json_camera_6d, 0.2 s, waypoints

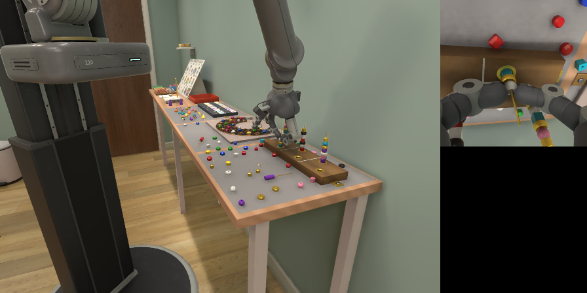R 201 -27 835, 11 79 60, -44 -50 75, 6, tips 0 -19 158, 30 111 168, 0 11 160, -30 111 167. Base. Camera 1138, -3 -93 -36
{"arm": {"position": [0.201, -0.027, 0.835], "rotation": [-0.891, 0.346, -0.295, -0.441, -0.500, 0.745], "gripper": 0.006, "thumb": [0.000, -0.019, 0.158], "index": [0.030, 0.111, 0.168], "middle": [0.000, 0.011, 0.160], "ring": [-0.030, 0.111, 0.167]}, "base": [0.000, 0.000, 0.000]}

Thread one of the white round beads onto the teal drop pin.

{"arm": {"position": [0.201, -0.027, 0.835], "rotation": [-0.891, 0.346, -0.295, -0.441, -0.498, 0.746], "gripper": 0.003, "thumb": [0.000, -0.018, 0.158], "index": [0.030, 0.111, 0.167], "middle": [0.000, 0.010, 0.159], "ring": [-0.030, 0.111, 0.167]}, "base": [0.000, 0.000, 0.001]}
